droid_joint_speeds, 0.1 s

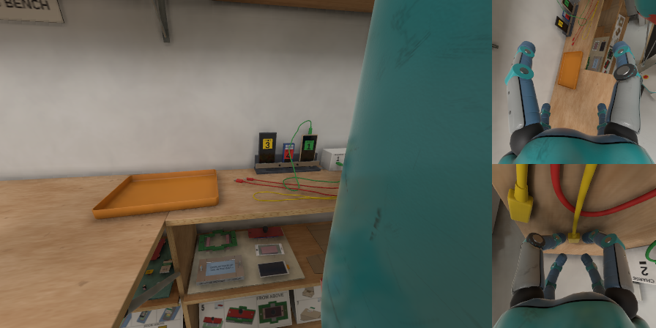R joints -41 38 39 109 12 -92 45, 19 -750 23, -32 -59 -74, 37 -80 48, 37, tips 0 -25 123, 25 0 123, 0 26 123, -25 0 123. L joints 73 45 -20 122 -77 76 -89, 343 41 443, 6 -83 -55, -100 -2 -9, 126, tips 0 73 123, 73 0 123, 0 -73 123, -73 0 123. Torso joints 467. Base. Head -57 20. Camera 126 -78 281, 51 -79 -34, -84 -54 0

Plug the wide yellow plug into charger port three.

[0.01, -0.01, -0.02, -0.02, -0.02, 0.02, 0.01, 0.87, 0.000, 0.040, -0.001, -0.040, 0.000, 0.000, 0.000, -0.040, 0.000, 0.042, 0.000, 0.000, 0.00, 0.00, 0.00, 0.00, 0.00, 0.00, 0.00, 0.00, 0.000, 0.000, 0.000, 0.000, 0.000, 0.000, 0.000, 0.000, 0.000, 0.000, 0.000, 0.000, 0.000, 0.000, 0.000, 0.00, 0.00, 0.00]
